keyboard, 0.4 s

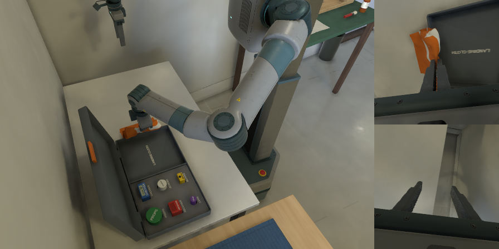R -339 792 1295, 0 100 0, -40 0 92, 74. L -185 897 780, -12 95 30, 37 32 -87, 4. Base. Camera 1005, 0 75 66, 100 -1 0

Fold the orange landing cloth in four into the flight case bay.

L> d24 f25 s56 i5 j2 x4
